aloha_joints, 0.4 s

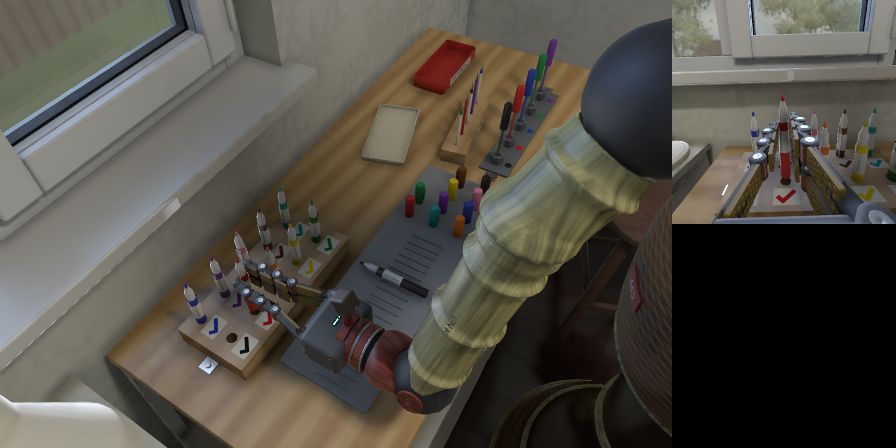R joints -23 42 83 39 -136 79 -11, 719 82 124, 94 -35 0, -35 -94 1, 14. Torso joints 351. Camera 463 476 755, 19 -63 -76, -97 -23 -6
[-0.395, 0.736, 1.449, 0.683, -2.369, 1.373, -0.200, 0.11, 0.351]

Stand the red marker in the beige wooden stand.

[-0.397, 0.790, 1.433, 0.656, -2.367, 1.378, -0.187, 0.00, 0.351]
